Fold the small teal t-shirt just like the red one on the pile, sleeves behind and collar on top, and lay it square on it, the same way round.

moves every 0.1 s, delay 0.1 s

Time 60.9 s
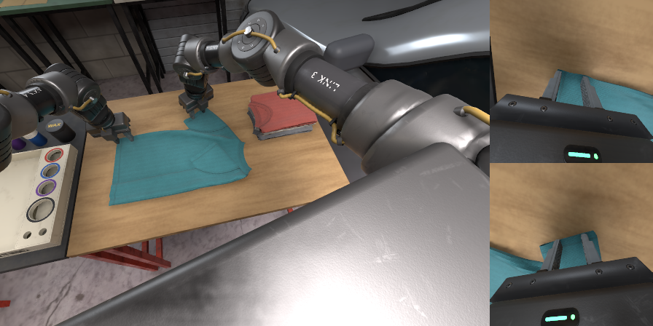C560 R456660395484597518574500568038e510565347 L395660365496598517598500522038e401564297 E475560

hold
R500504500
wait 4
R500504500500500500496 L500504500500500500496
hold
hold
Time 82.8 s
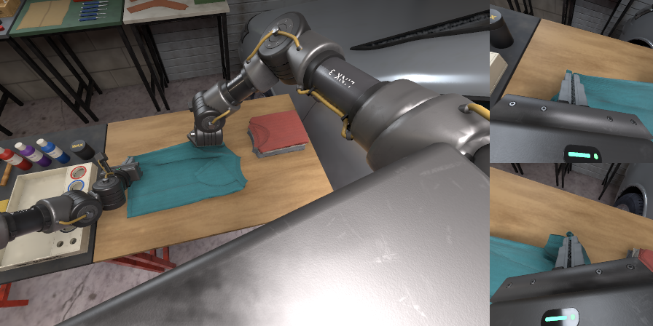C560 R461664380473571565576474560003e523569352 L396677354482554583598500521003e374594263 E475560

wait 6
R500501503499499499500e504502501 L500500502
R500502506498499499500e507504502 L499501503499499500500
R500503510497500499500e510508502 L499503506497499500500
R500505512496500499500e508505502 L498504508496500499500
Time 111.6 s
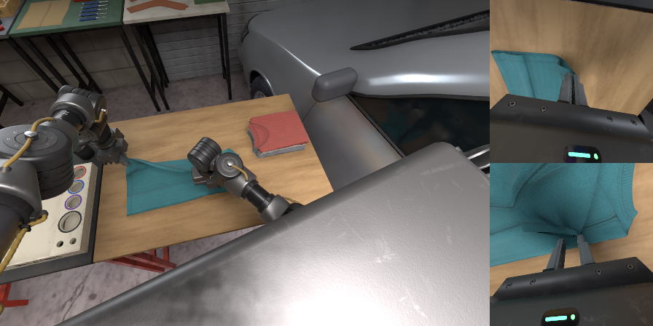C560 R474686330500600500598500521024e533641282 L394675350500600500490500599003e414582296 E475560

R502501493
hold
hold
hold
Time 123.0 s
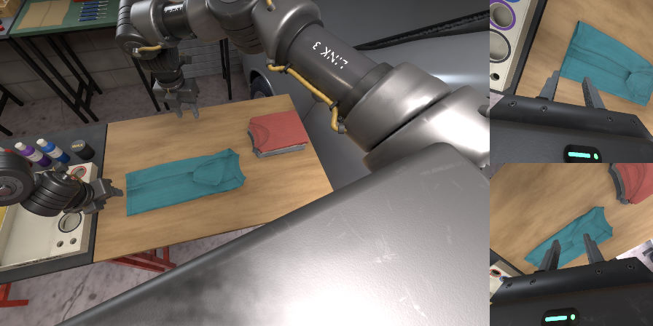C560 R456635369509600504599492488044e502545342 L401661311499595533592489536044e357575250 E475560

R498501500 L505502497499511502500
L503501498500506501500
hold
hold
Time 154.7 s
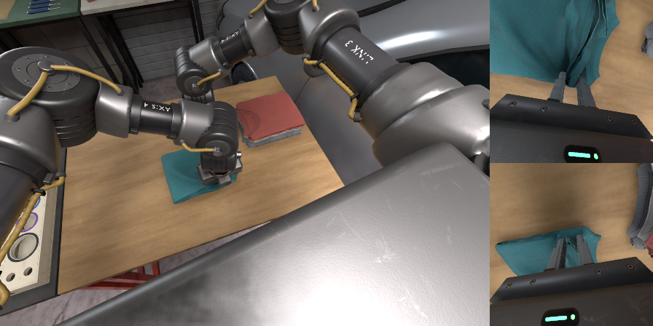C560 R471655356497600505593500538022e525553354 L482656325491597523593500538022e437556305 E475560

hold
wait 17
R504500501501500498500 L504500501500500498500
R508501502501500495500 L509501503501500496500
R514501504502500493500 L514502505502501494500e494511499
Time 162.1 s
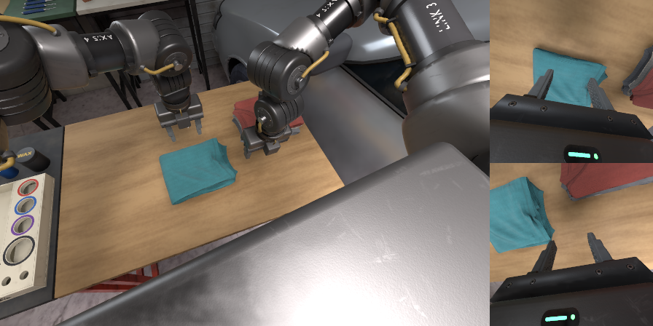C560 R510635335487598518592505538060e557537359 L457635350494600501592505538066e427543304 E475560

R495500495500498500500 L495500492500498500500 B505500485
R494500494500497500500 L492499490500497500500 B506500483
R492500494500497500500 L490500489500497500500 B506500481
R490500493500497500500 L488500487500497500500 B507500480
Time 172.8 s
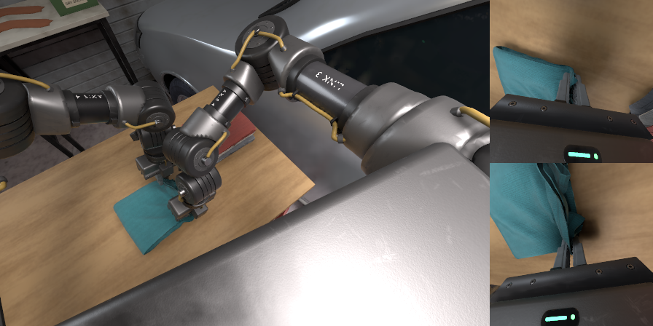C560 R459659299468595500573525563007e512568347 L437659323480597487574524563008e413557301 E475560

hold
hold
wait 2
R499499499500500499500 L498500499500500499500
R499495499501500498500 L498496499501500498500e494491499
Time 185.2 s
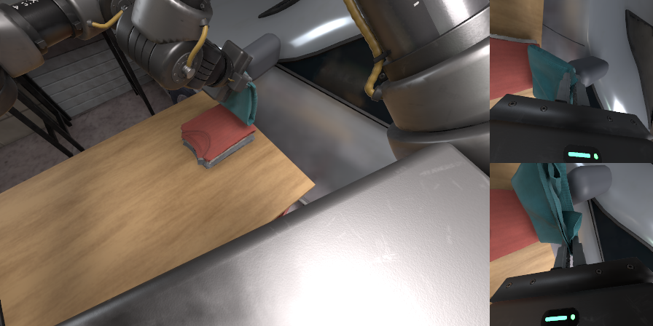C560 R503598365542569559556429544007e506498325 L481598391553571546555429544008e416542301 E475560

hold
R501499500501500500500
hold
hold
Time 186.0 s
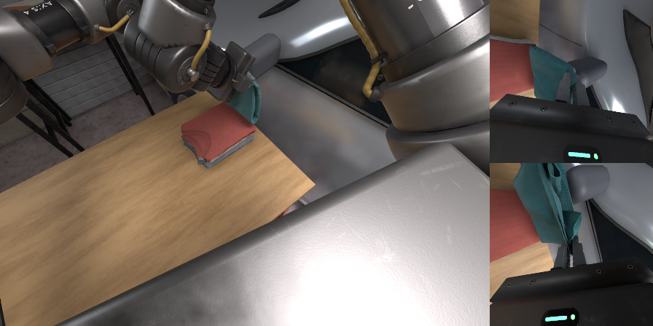C560 R504599366542568560555428543007e506500326 L482599392554570547555429543008e418543302 E475560

hold
hold
hold
hold
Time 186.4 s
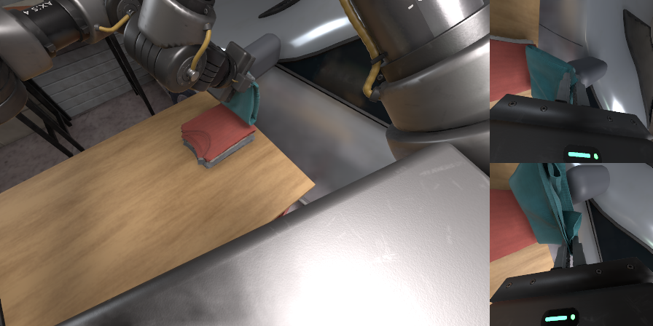C560 R504599366542568560555428543007e506500326 L482599392554570547555429543008e418543302 E475560

hold
hold
hold
hold
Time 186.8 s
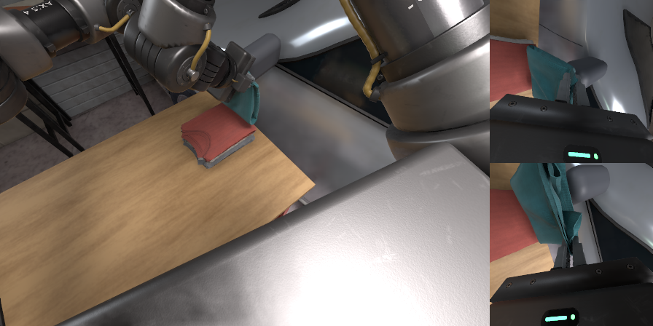C560 R504599366542568560555428543007e506500326 L482599392554570547555429543008e418543302 E475560

hold
hold
hold
hold
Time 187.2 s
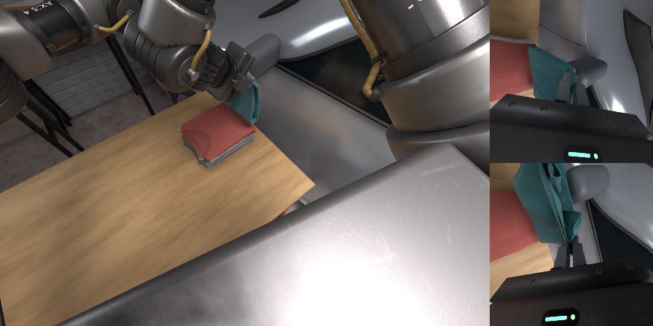C560 R504599366542568560555428543007e506500326 L482599392554570547555429543008e418543302 E475560

R501501500 L501501501501500498500
R502503500500501499500 L503502502501501497500
R503505501500502499500 L504505503502501497500
R503507502501502499500 L506506504503502496500
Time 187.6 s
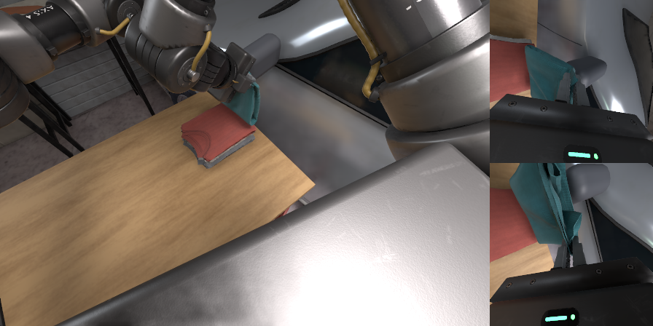C560 R505599366543568560555428543007e506500327 L483599393556568548553427542008e418545302 E475560

R504507503501502499500 L507508504504502496500
R503507502500502499500 L506507504504502495500
R503507503500503500500 L506506504503502495500
R504507502 L506507504503502495500
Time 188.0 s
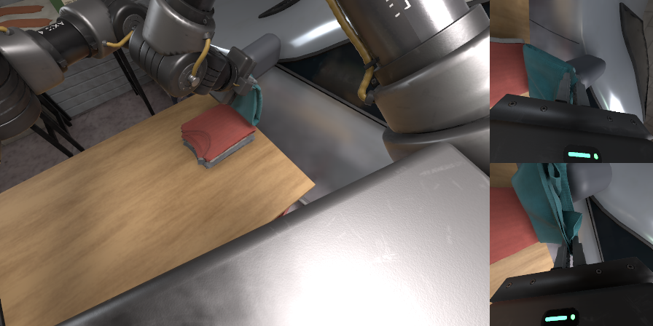C560 R506602367545567559555427541007e505503328 L486602394560563549550422538008e418549302 E475560

R504508502501502499500 L507506505504502496500
R504507502501502499500 L507507504504502496500
R503506502 L505505503503502496500
R502504502500501500500 L503504502
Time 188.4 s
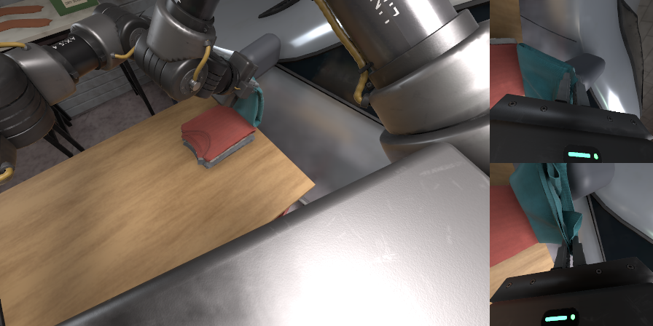C560 R507605368547567558556427539007e504507330 L488605396566557550547418532008e419556303 E475560

R501502500500501500500 L502502501501501498500
hold
hold
hold
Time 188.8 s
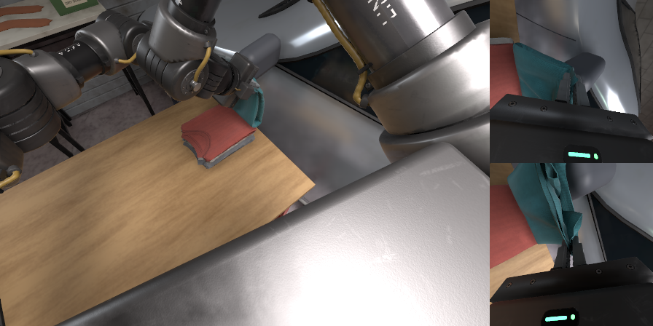C560 R508606368548567557557427538007e504507330 L489606396567555549546417531008e419557303 E475560

R500500500
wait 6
R500503500 L500504500500500501500
R500507499 L500508500
R501511499 L501512499499500502500
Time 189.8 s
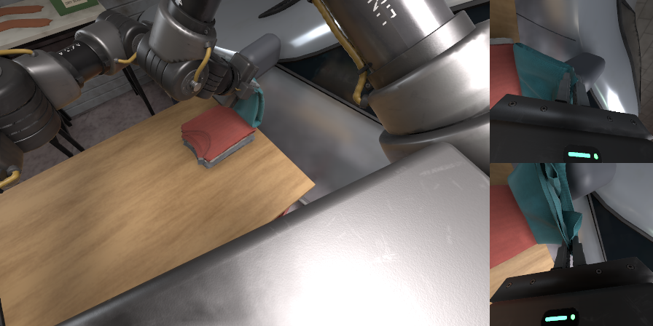C560 R508607368548567557557427538007e504508331 L489607396567556549546417532008e420557303 E475560

R500512498 L500512498499500502500
R496509495500500500500 L496509495498500503500
R491505492499499501500 L491505492497499504500
R487503489499499502500 L486502489497499505500
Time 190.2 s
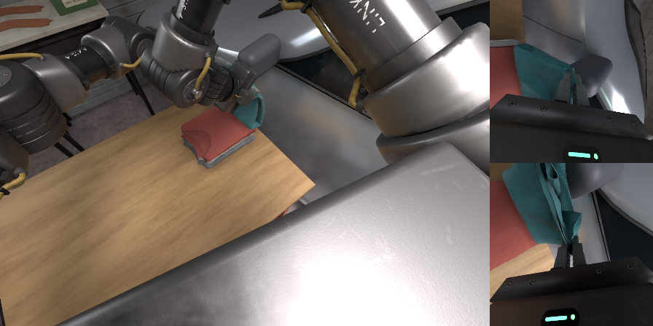C560 R507611367548567557557427538007e502511331 L488611395565559548548419533008e420558303 E475560

R485503488499499502500 L484502487497500505500
R485504488499500502500 L484503488497500505500
R486504489498500502500 L485504489497499504500e489489497
R487505490498499502500e493501495 L487506490496499504500e490490498
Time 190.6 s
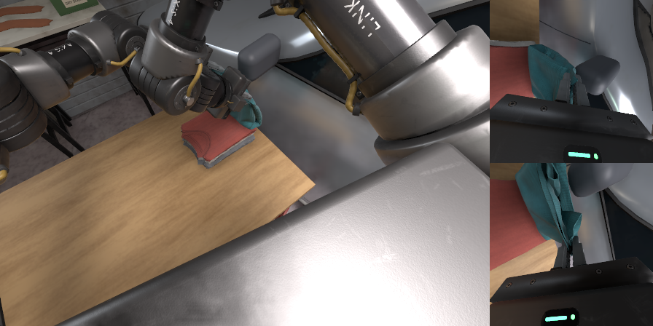C560 R502612363545569557558429540007e500512330 L483612391560565546553424537008e415555302 E475560

R488505490499499502500e493502493 L487506490497499504500
R488507490499499502500e494505492 L487507489497499505500
R488504491 L487503490497499505500
R488507491499499501500 L488506490497500504500
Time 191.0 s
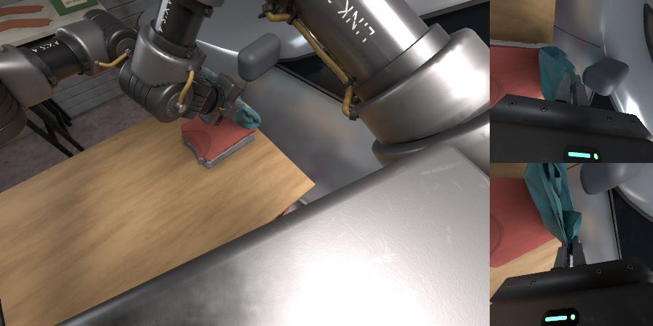C560 R497614359542571556560432542007e497512327 L477614387556570545557429541008e411552300 E475560

R489508491499499501500 L488507491498500502500
R489508492 L488508492499500501500
R490509492 L489509492499499501500
R490509492500500501500 L489510491499499502500
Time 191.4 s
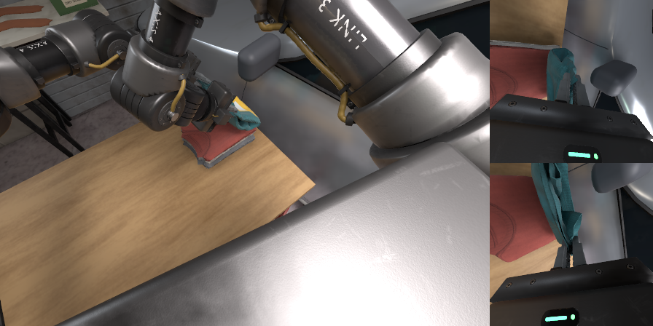C560 R492617356541573555560433544007e493516325 L472617383553573543560432543008e406551299 E475560

R490510492499499501500 L490510491
R490510492 L489511492499500501500
R491511493 L490511492499500501500
R491511493 L490512492499499501500
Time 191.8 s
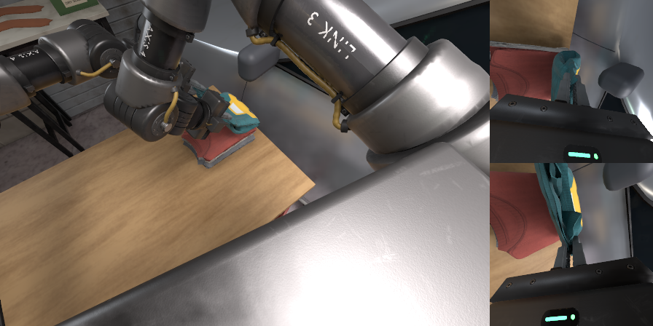C560 R488621353540573555560434545007e491518324 L468621380551575542560434544008e403553298 E475560

R491511493e494514500 L490511493
R491511493500499500500e496517504 L491511493
R492512493e496517503 L492511493
R493513494 L492513494
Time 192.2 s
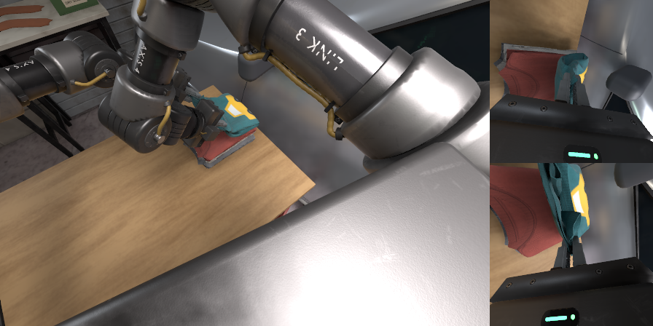C560 R485625350540573555560434545007e489524324 L465625378550575542560434545008e399555296 E475560

R493513494 L492513494
R492513494 L492512494
R493513494 L492513494
R494513495 L493514494500499500500
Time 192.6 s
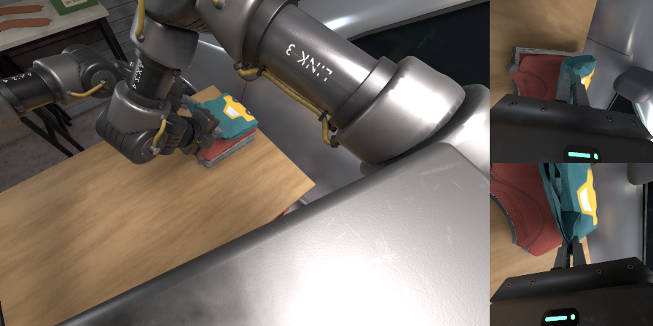C560 R481631348539573555560434545007e485531323 L461631375550575542560434545008e395559294 E475560

R495513495500499501500e496516500 L494514495
R494514496e498519503 L494514496
R495514496500499500500e499520504 L494514496501500499500
R496512497e498516501 L496512496
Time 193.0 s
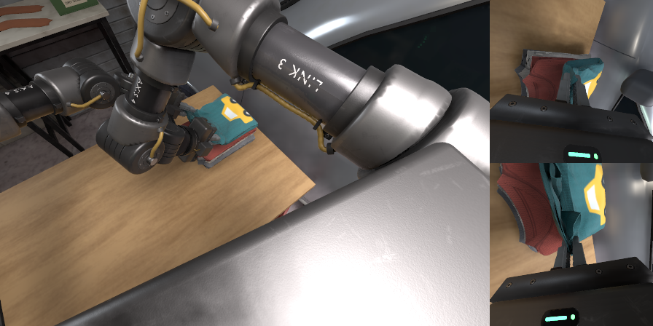C560 R479636346538574555560434546007e484536323 L459636373550575543560434546008e394561293 E475560

R497509497e499511501 L497508497
Re499507500 L499504499500499500500
hold
hold
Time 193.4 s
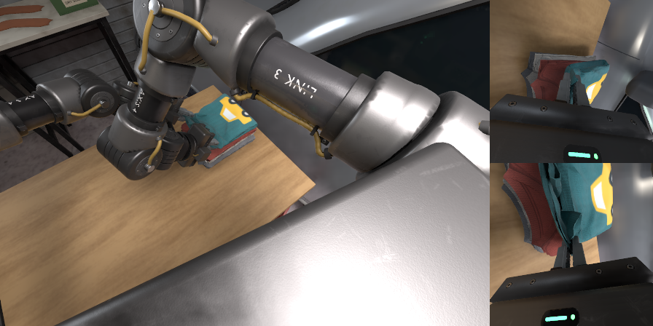C560 R478639345539574556559434546007e484541323 L457639372551574543559433545008e393564291 E475560

hold
R500500500
hold
hold
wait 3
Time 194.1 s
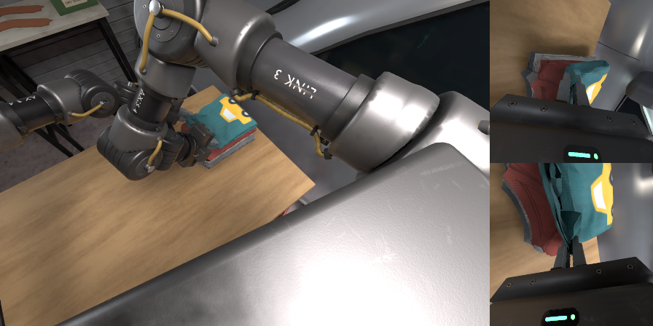C560 R478639345538574556559434546007e483541323 L458639372551574544559433546008e392564291 E475560

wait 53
R500501500499500501500 L499501499499500501500
R500501499499500502500 L499501499498500502500
R500502499498500503500 L499502499497500504500
R499503499497499504500 L499503499497500505500
R499503499496499505500 L499504499496499505500
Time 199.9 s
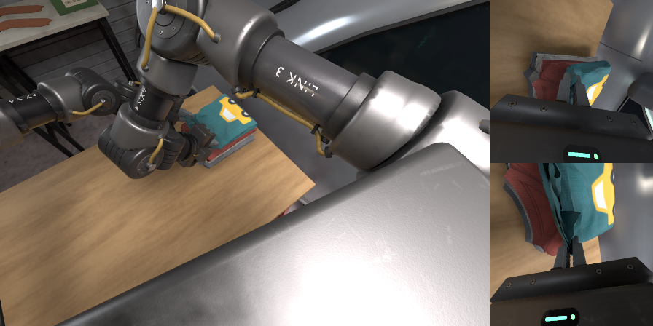C560 R478640345536576554561437547007e485540325 L457640372548577542561436547008e394563293 E475560

R499503499496499505500 L498504499496499505500
R499504499496500505500 L498504499496499505500
R499504499496500505500 L498504498496500505500
R499503499497499504500 L498504498496500505500
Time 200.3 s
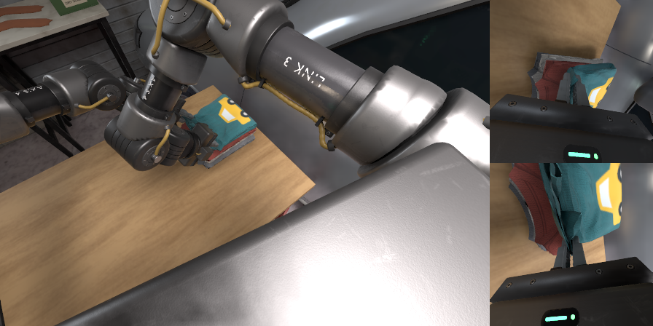C560 R478641345531580551565443551007e489539329 L456641371543582538564443551008e398561295 E475560

R499502499498499503525 L499503499497500504524
hold
R500501500499500501500
hold
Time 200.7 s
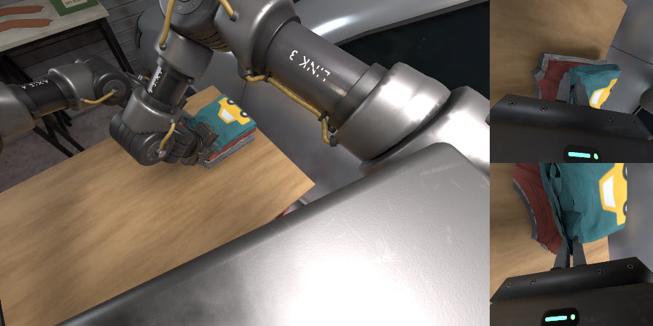C560 R477642345527582549566446553011e490538331 L456642371540585536566447552012e399560296 E475560

hold
hold
R500501501
hold
hold
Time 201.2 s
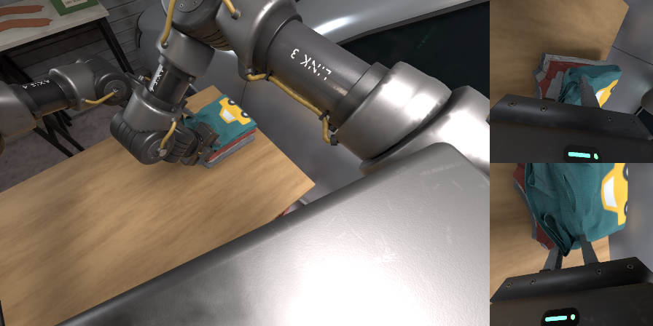C560 R477642344527583549566447553032e491538331 L456642371539585535567447553032e400560296 E475560

R499501500499500501500 L499501500499500501500
R498502500498500502500 L498501499498500502500
R496503498497501504500 L497502498497500504500
R494503497496501505500 L496502497496500505500
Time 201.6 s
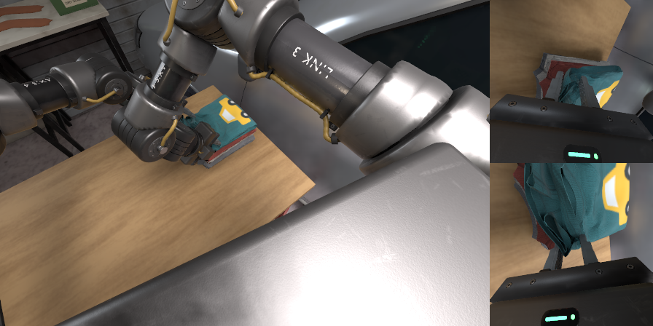C560 R477642344525585547568450554031e492538332 L455642370537587534568450554032e401559297 E475560

R493503495495500506500 L494502496496500505500
R492503495495500506500 L493501496496500505500
R491503494496500505500 L492502494497500505500
R490503492497500504500 L491501493497500504500
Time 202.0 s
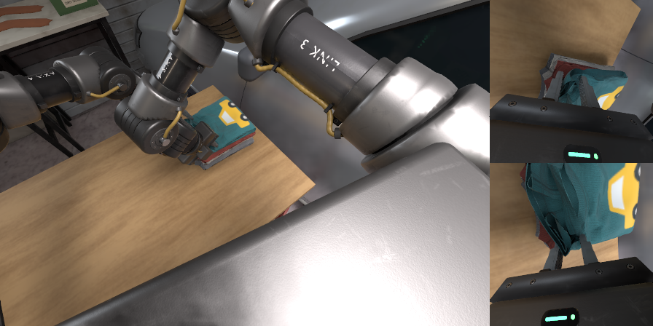C560 R474643343520589542571457556031e495537335 L453643369532590529571457556032e403557297 E475560

R488503491498500503500 L489502491497500503500
R487503490498500502500 L488501491498500502500
R488502490 L489501491
R489502490499500501500 L489500492499500501500
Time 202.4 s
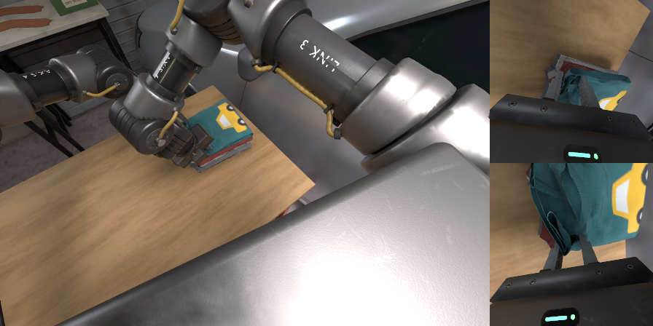C560 R470643339517590539573462557031e494537334 L449644365528592527572462557032e401555297 E475560

R489502491 L490500492e491495496
R488502490 L490500492e490496495
R488502491 L489500492e488497494
R489502491 L489500493e489499495
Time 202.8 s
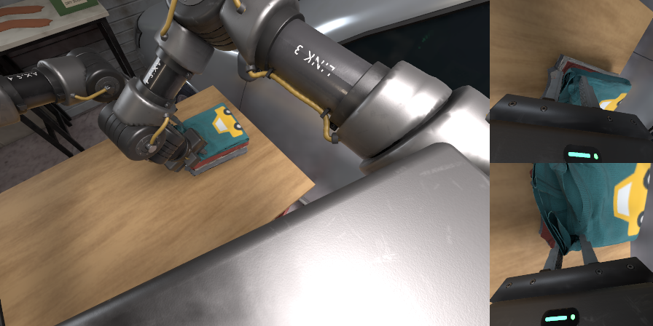C560 R466643336517590539573462557031e491538331 L445643362527593526573462558032e397554295 E475560

R489501491 L490500493e490497494
R490501491 L491500493
R491500492 L492499493
R491500492 L491498494
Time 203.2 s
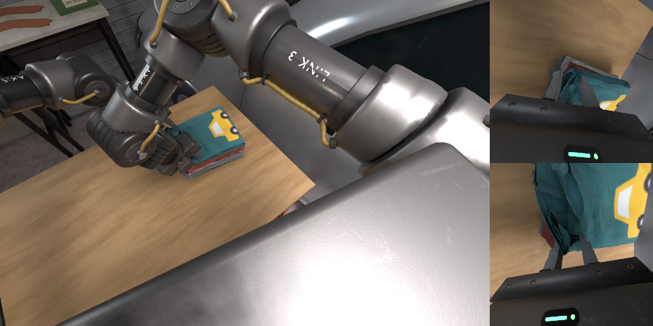C560 R462643333516590539573462557031e488539328 L441644359527593526573462558032e393553293 E475560

R491498493 L492496494501500499500
R492496493500500499500 L492495494
R493493494501500499500 L492493494
R493491495 L493491494501500499500
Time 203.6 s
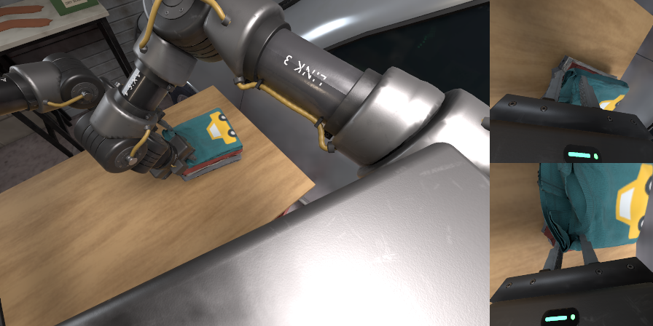C560 R459642331517590539572461557032e486539325 L438642357528592527572461557032e389552290 E475560

R493490495501500500500 L494490495
R493489495501500499500 L495489495
R494488495 L495488495
R495487496 L494488495500500499500
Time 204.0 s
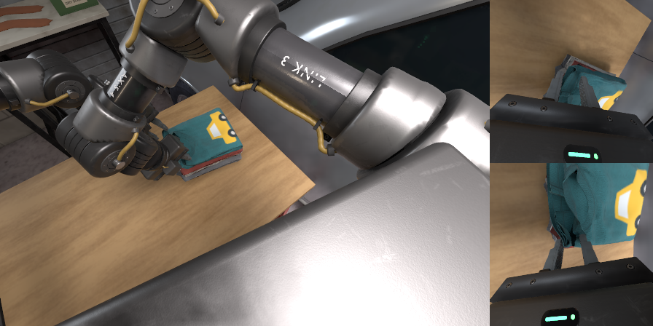C560 R456638329518590541572460556032e484536323 L436638355529592528572460557032e385549287 E475560

R496489497 L495489497
R497492497 L496492498
L499495499
hold
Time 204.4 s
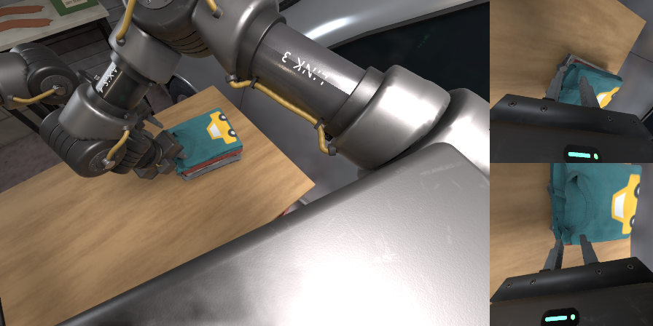C560 R455635328518590541572460556032e483534322 L434634354530591528571459557032e383548286 E475560

R500500500500500499500
hold
hold
hold
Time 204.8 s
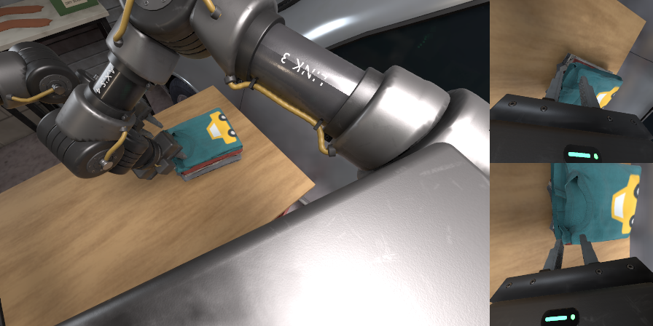C560 R455634328519589541572459556032e483534321 L434634354530591528572459557032e383547286 E475560

R501499499500500501468 L503499500500500500468
R501498498 L505497501500501500500
R501498497499501502500 L509494502
R502498495499502502500 L511493503500502500500
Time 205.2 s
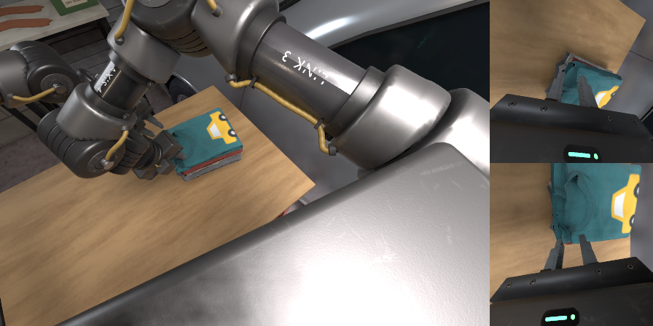C560 R455634327518590540572460556022e483534321 L435634354530591527572459556019e383547286 E475560

R502498494499502502500e502493500 L513494502500502501500
R502498493499502502500e501491498 L513495502500502501500
R501498493498502502500e501491498 L513496502500502500500
R502498493498502502500e503497503 L512497502500502500500
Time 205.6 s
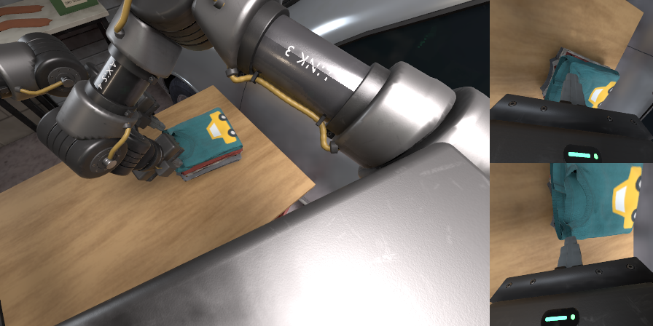C560 R456633324516591538575464555000e484531321 L441631355530592527574460554000e387545289 E475560

R501499493498502502500e503498503 L512498502500502500500
R502500493498502502500 L513499502500502501500
R501500493498502503500 L514500502500502501500
R501500492499502503500 L514501501499502501500
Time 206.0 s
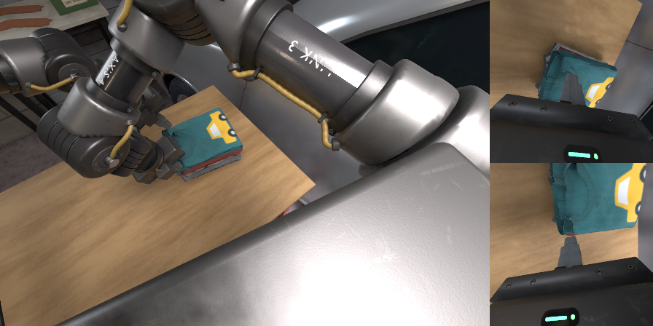C560 R456633322514592535578467554000e485530323 L446630356530592526576461552000e391545291 E475560

R501501491498501503500 L515503501499503501500
R500501491498501503500 L514505500
R500501492498502503500 L513506500500503501500
R499501492498502503500 L510507500500503500500
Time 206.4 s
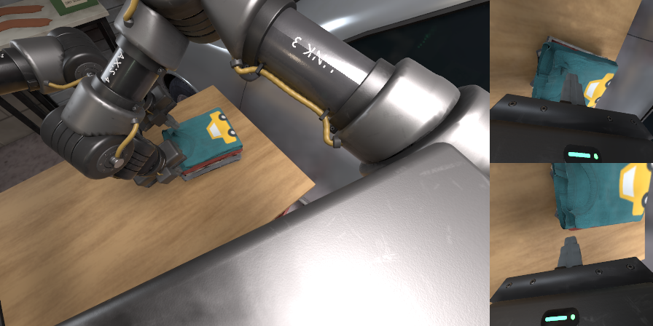C560 R456633319511594533580471553000e486530324 L451632356530592524577462550000e394545293 E475560

R498501494498502502500 L506509500
R497502495498501502500 L502512500
R497503496498501502500 L500513500
R497503497499501502500 L499512499
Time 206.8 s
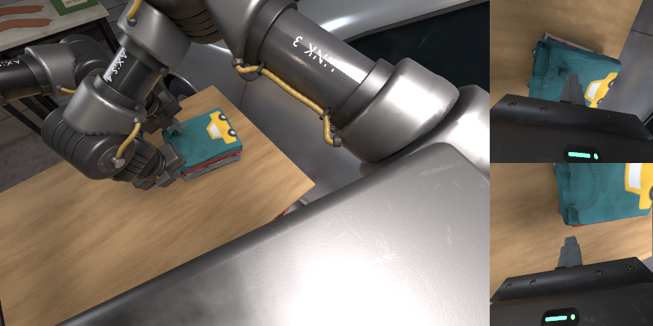C560 R455634316509595530582476552000e487531325 L453636356531592523579462548000e396549295 E475560

R497503498499501502500 L497508498
R496503498 L493504497
R496503499 L489502495e492495496
R496503499 L487501494e490494495
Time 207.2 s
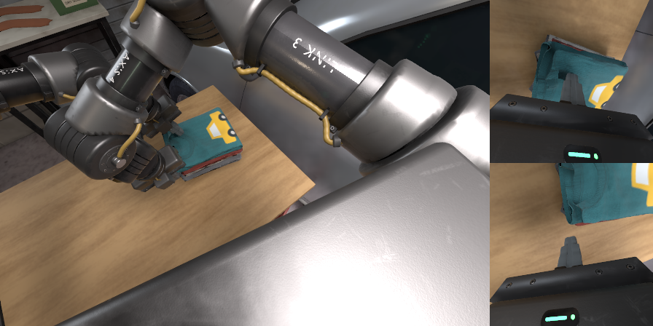C560 R454635316508595529583478551000e486532325 L450639355531592523579462548000e394550293 E475560

R496503500 L486501493e490497493
R496504500 L487502494e489501494
R496503501 L487502495e489500494
R495502501 L487500496e490499494
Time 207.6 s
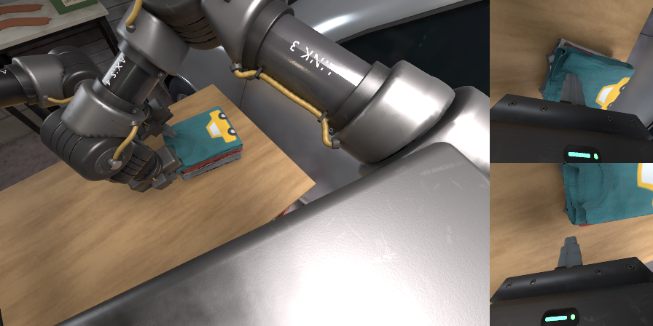C560 R452636316508595529583478551000e485533324 L445639353531592523579462548000e390549291 E475560

R496505500 L487503495e491502494
R496503501 L488500496e491500494
R496503501 L488500496e492500494
R496503501 L488501495
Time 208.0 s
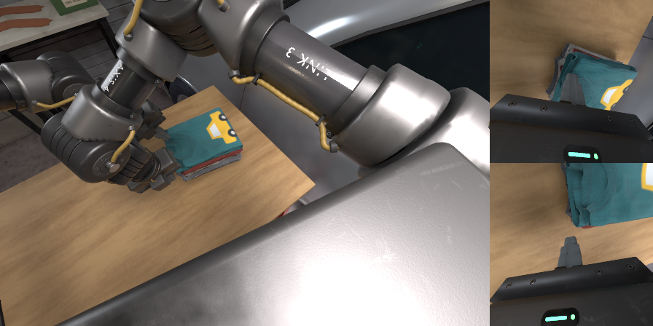C560 R451638316508595529583478551000e485534324 L441640352531592523579462549000e388549289 E475560

R495502501 L488500496
R496504501500501500500 L487501495500501501500
R496503502500502500500 L488499496500502501500
R496504502500503500500 L487499497500503500500
